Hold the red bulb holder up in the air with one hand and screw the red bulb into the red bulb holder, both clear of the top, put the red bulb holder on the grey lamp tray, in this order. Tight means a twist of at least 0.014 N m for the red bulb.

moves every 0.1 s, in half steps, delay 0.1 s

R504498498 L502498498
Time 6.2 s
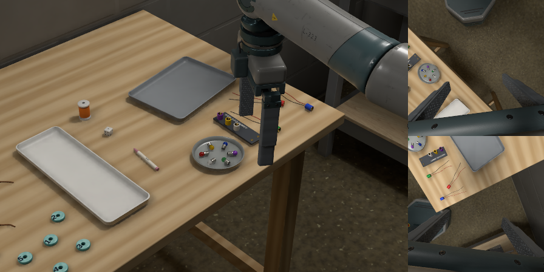C538 R552682632500600500483500598128e634609657 L519679480500600500518500402128e580622421

hold
R502502500
R502508504500502502500 L504498498
R501516508500502504500
R501524512500502506500e507538515
R499534514499504508500e509552519
R495544516497504510500e509564521
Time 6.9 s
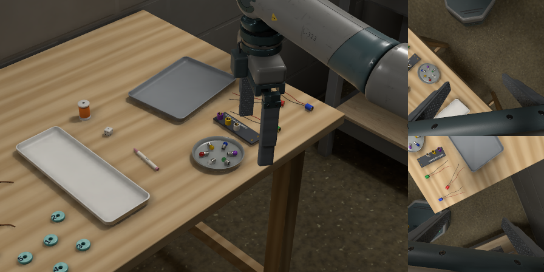C538 R552685633498600500484500599128e635614659 L519679480500600500518500402128e580622421

R491554513497504512500e507574521
R485562507497504512500e505588520
R482570499497504514500e501600518
R475576490497502516500e495608514
R465578478495500518500e491618511
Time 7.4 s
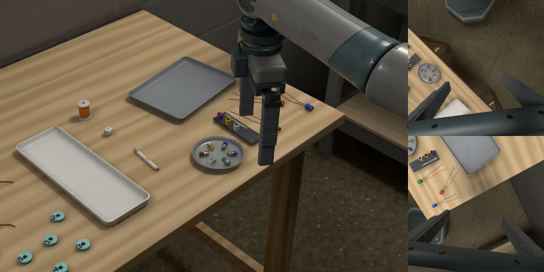C538 R549697635490599497486501599128e637632663 L519679480500600500518500402128e580623421

R456580463495498520500e480624503
R448580446495498520500e472634494
R439576428494496522500e461644483
R428568411494494524500e452646473
R419558392494492526500e443640462
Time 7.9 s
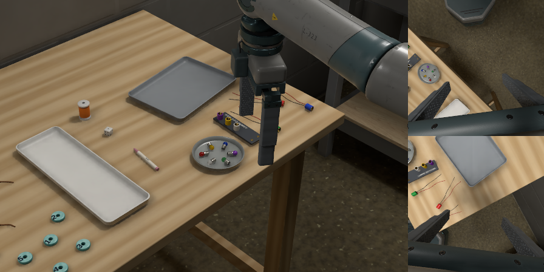C538 R538714627478597493485503599128e632657662 L519679480500600500518500402128e580622421

R412546378494490528500e433630451
R407532363494490530500e426618443
R406518351494488532500e420608434
R409502341494488532500e415596426
R413490338494488532500e415584422
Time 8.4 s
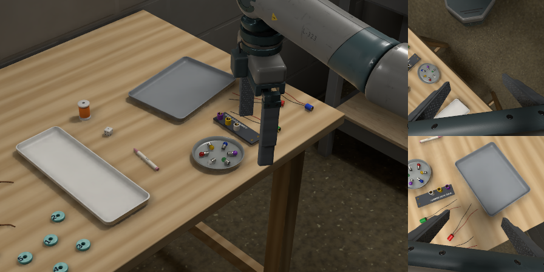C538 R520722601461591487477504597128e617680651 L519680480500600500518500402128e580622421

R421478336494488530500e416572418
R429470339494488530500e418560416
R437462343494488528500e421550418
R446456352494488526500e427540421
R455454363494488524500e433530427
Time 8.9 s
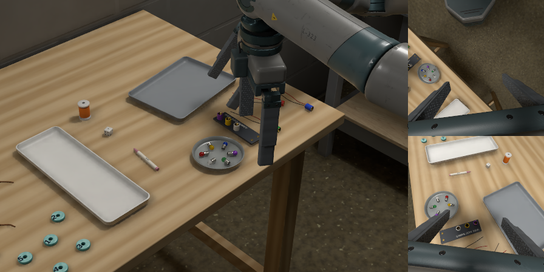C538 R506719572447582481470503595128e604690638 L519679480500600500518500402128e580622421

R466454377496490522500e442522434
R473458394497492520500e452516443
R480462414497494516500
R486470435497494512500
R493478455497496508500
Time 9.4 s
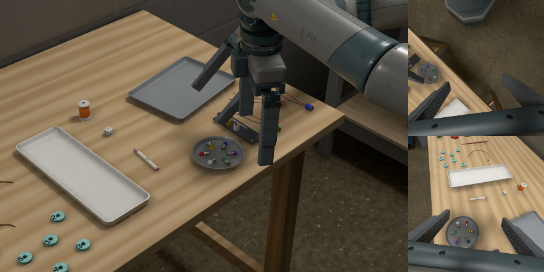C538 R499711549437573475463500593128e593694625 L519679480500600500518500402128e580622421

R498486474
hold
hold
hold
hold
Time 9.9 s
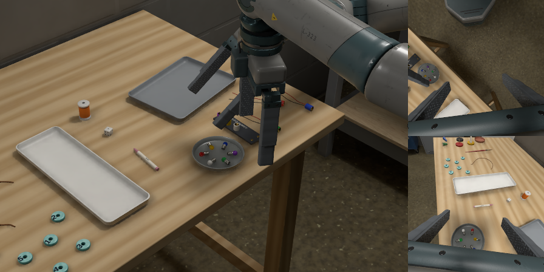C538 R498708543435571473462500592128e590695621 L519679480500600500518500402128e580622421

hold
hold
R504496498
R506494498
hold
R504496498
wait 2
R502514498500500500460
R502532498500500502460
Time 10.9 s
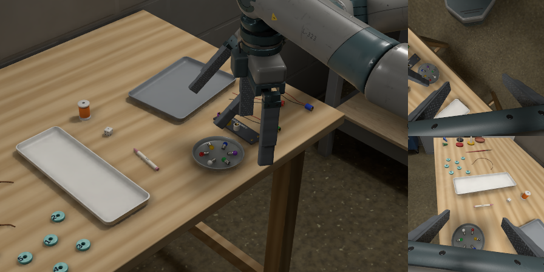C538 R498708543435571473462500592123e590695621 L519679480500600500518500402128e580622421

R502562498500500502460
R500586500502500502460
R502598498502500500460
R502594498502500500460
R502570498
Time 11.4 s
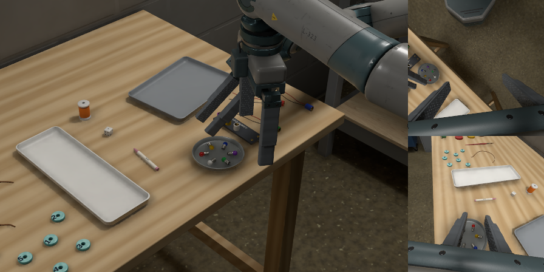C538 R498722543435571473462500592028e595701622 L519679480500600500518500402128e580622421

R502546498
R502524500
hold
hold
hold
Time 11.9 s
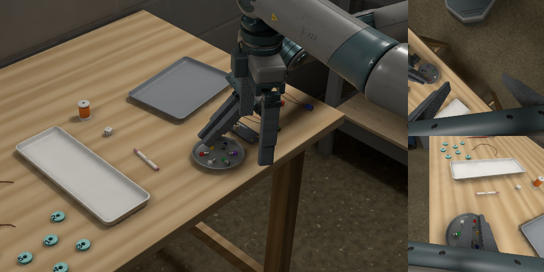C538 R498731543435571473462499592013e598705621 L519679480500600500518500402128e580622421

hold
R502502498
R502510496
R504520496
R504528496
R502528498
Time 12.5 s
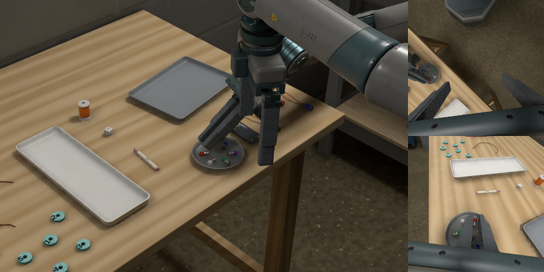C538 R498734543435571473462500592013e599706621 L519679480500600500518500402128e580622421

R502526500
R502520500
hold
R502506498
hold
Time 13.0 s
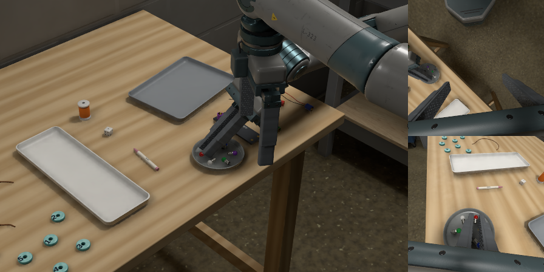C538 R498738543435571473462500592013e600708620 L519679480500600500518500402128e580622421

hold
hold
R502496498500500502487
hold
hold
R502496500500500500500
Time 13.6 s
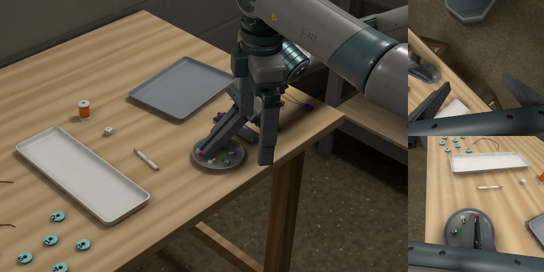C538 R498738543434570473462499592008e600708620 L519679480500600500518500402128e580622421

hold
hold
hold
R502490498 L506502506506496494483
R504478498 L507506517513490489465
R510460495500496502500 L512512535524480478500
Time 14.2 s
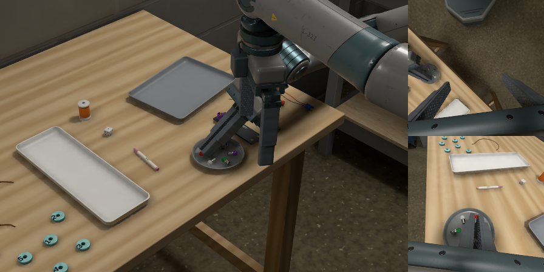C538 R498738543434571473462500592008e600708621 L519680481501600501519501402107e579623421

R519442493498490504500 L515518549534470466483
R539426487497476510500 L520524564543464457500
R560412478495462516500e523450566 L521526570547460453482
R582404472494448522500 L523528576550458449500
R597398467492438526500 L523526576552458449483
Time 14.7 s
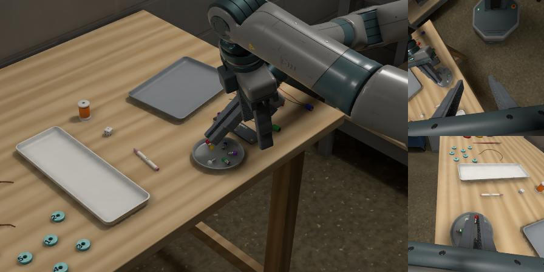C538 R502727541434567466453499588008e601703626 L521683491520595525538516409058e577632425

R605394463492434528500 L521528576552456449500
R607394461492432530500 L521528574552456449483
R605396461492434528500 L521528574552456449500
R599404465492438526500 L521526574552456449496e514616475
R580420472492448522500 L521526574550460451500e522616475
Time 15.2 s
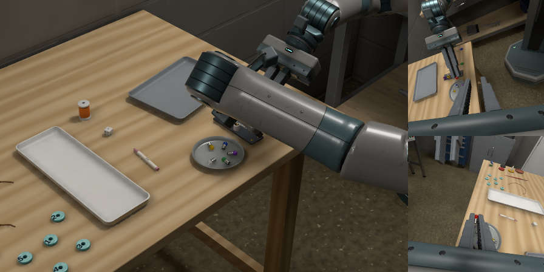C538 R524705534446553434419489557008e612684646 L526690508537565567573524436020e577656423

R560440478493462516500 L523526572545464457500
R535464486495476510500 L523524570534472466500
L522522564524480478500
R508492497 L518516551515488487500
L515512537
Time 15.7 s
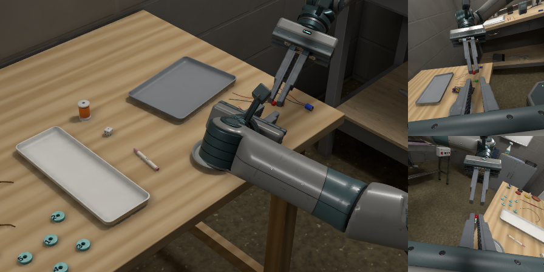C538 R533696531457546422410483539008e614679649 L529695522533536587589517459020e581674421

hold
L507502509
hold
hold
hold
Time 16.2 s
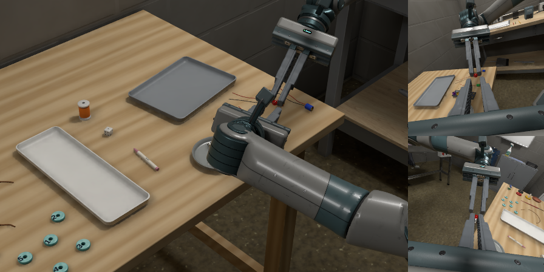C538 R533696531458546422410483539008e614679649 L530697526532534588590517461020e582676421

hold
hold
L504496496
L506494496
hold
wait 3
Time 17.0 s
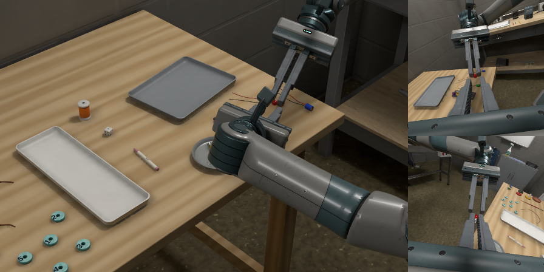C538 R533696531458546422410483539008e614679649 L531697526532534588590517461020e582676421

L504498500494500504500
L506500504490500505500
L507500511481498509500
L509502515475498510500
L509502517475498510500
L507502515479498509500
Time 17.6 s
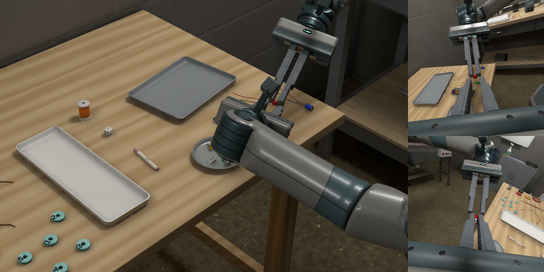C538 R533696531458546422410483539008e614679649 L532697528530544585590516460020e581671420

L507504511
L505502508
hold
hold
hold
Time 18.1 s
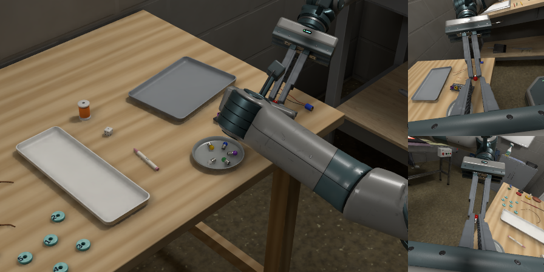C538 R533696531457546422410483539008e614679649 L532698530528551581590516459020e580669421

L504498500
L504500500500500500488
hold
hold
L504498498500500500497
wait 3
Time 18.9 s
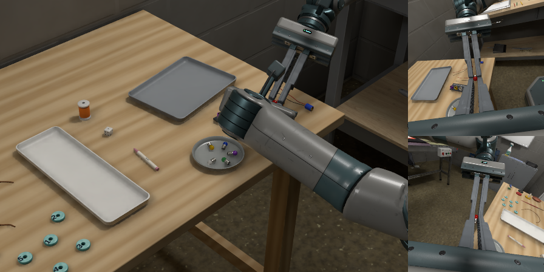C538 R533696531458546422410483539008e614679649 L532698530528551581590516459009e580669421

hold
R502498496500500502518
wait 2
R502498498500500500500
R504498502 L502496496
R506500506 L501494492
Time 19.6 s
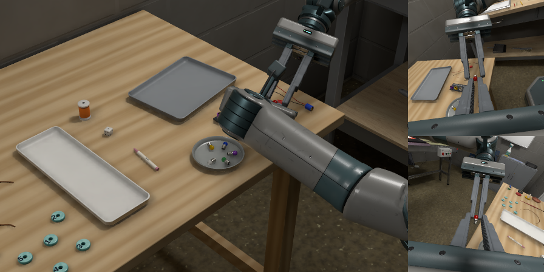C538 R533696531457546422410483539026e614679649 L532698530528551581590516459009e580669421

R509504519502498500500 L497490484498500504500
R514510531508492503500 L494484476493498510500
R515518547518484505500 L492480469484494523500e501454460
R516526561531472510500 L492478467473488538500e502430442
R515534571543462513500 L494480472462484554500e502398436
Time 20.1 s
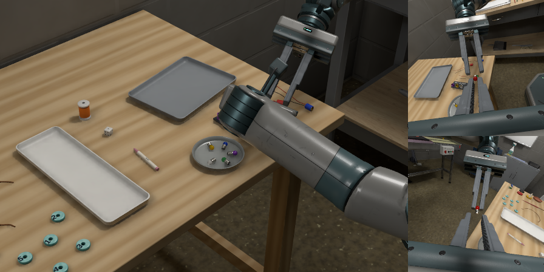C538 R535698536460548422409481536026e617675652 L531697527525555580590518459009e580666418

R517538579551454516500 L496484478453480567500e504376444
R516542581557450518500 L499488484449478573500
R514544585559448518500 L501490490451480573500
R514546585561446518500 L502490494458482563500
R512546585561446518500 L502492498466486550500
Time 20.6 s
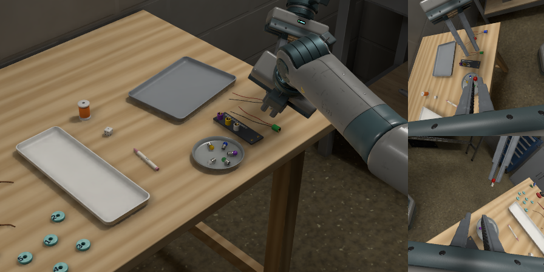C538 R537706551475569432407464498026e616670654 L530694523486579559581543461009e581642408

R512546585561446518500 L502494498478490535500
R512546585561448518500
R512546585561448518500
R512544585561448518500
R512544585561448518500
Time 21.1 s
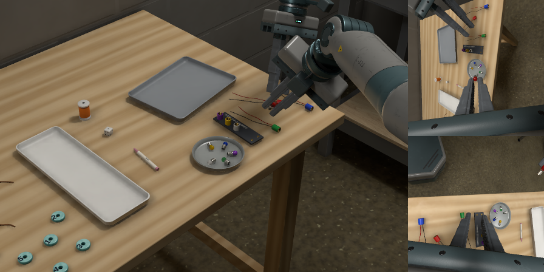C538 R539715568485590458422463450026e612668652 L530694523463582544572555458009e581630412

R512544585561448518500
R514546585561448518500
R512544583559450518500
R511544573553456516500
R510542559543464513500
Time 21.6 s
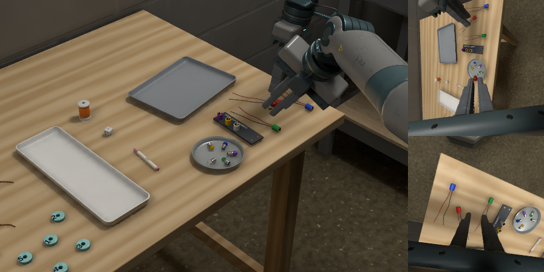C538 R541726587481598495453486413026e613667652 L530694523463582544572555458009e580630412

R507538541531474510500
R504530522
R503520510
R502510504504498500500
hold
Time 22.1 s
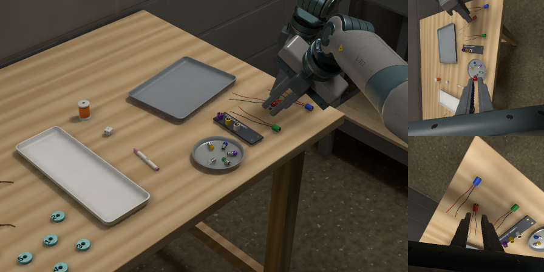C538 R542733594475597508467499406026e614668653 L530694523463582544572555458009e580630412

L502498498
hold
hold
R504502498
R504510500500502500500
R504520500
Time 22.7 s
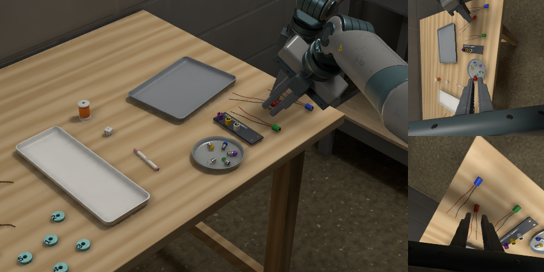C538 R542734594475597509467500406026e614668653 L530694523463582544572555458009e580630412

R504526500500504500500
R504528500
R502524500
R502518498
R502512498
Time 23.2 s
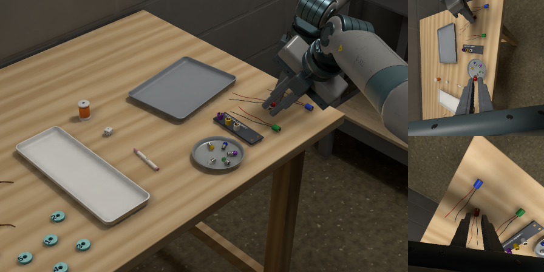C538 R542739595476597509466500406026e614670652 L530694523463582544572555458009e580630412

hold
hold
hold
R502498498500500502474
hold
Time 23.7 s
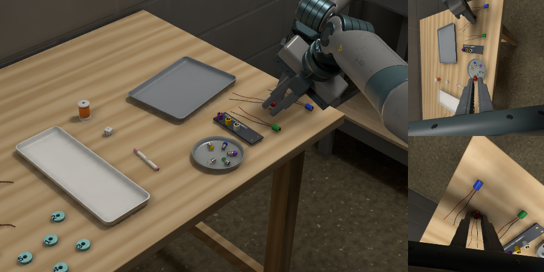C538 R542740595476597509465500406026e615671652 L530694523463582544572555458009e580630412

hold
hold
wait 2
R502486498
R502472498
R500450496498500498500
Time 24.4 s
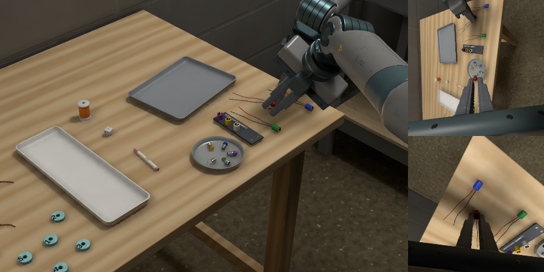C538 R542740595475596509465500406013e615670653 L530694523463582544572555458009e580630412

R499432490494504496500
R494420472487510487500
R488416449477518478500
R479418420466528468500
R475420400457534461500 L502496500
